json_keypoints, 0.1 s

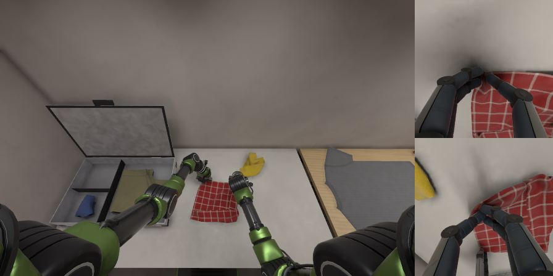R 453 -162 82, 1 0 -100, -97 26 0, 0, tips 0 -6 146, 12 4 148, -12 5 148. L 529 22 17, 0 0 -100, -27 -96 0, 6, tips 0 12 145, 12 -11 146, -12 -11 146. Base. Head 0 52. Camera 108 0 1012, 62 0 -79, 0 -100 0
{"right": {"points": [452.6, -162.8, 202.4, 462.9, -164.8, 82.4, 443.5, -159.6, 82.3], "thumb": [0.0, -6.1, 146.1], "index": [11.5, 3.8, 147.7], "middle": [-11.5, 4.8, 147.5]}, "left": {"points": [529.0, 21.9, 136.7, 525.7, 9.2, 16.7, 532.7, 34.4, 16.7], "thumb": [0.0, 12.2, 144.7], "index": [11.5, -10.9, 146.4], "middle": [-11.5, -11.1, 146.1]}, "base": [0.0, 0.0, 0.000], "head": [0.002, 0.906]}

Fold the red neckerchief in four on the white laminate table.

{"right": {"points": [452.9, -162.6, 202.4, 463.1, -164.6, 82.5, 443.8, -159.5, 82.4], "thumb": [0.0, 9.1, 138.5], "index": [11.5, -8.6, 142.0], "middle": [-11.5, -7.7, 141.8]}, "left": {"points": [528.1, 21.5, 135.8, 525.7, 11.9, 15.8, 531.0, 31.2, 15.8], "thumb": [0.0, 9.1, 145.2], "index": [11.5, -6.9, 146.4], "middle": [-11.5, -7.1, 146.1]}, "base": [0.1, 0.2, 0.000]}
